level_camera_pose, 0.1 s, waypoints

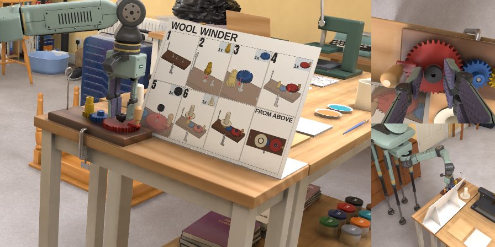R -115 401 1360, 0 100 0, -90 0 44, 31. Base. Camera 467, 3 29 96, 99 -10 0
R471600590500600500410500544031 B500500500

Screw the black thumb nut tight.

R471600590500600500403500476031
